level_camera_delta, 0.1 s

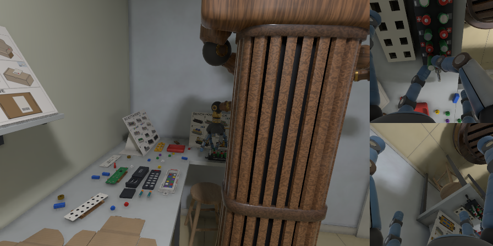R 751 266 1224, 0 100 0, -100 0 9, 195, tips 0 -110 179, 109 0 179, 0 109 179, -109 0 179. L 229 473 1325, 1 100 -2, 55 -2 -84, 9, tips 0 13 178, 115 0 177, 0 -15 178, -115 0 177. Base. Camera 553, 1 23 97, 100 -4 0

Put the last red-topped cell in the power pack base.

R500500500r500500500 L500504500500500500491t500490494i500500500m499516490r499500500 B500500500
